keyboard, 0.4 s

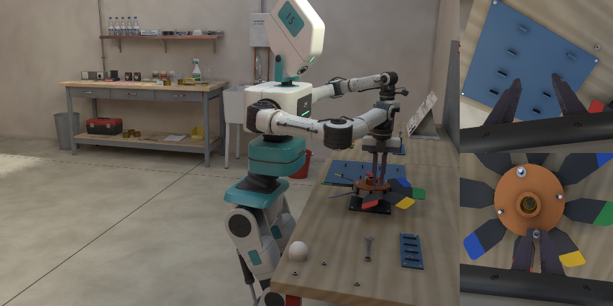R 539 539 1587, 0 100 0, 95 0 -31, 14. L 696 467 2017, 0 100 0, 31 0 -95, 58. Base. Camera 651, 0 26 97, 100 1 0

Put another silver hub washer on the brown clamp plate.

R> f9 x14
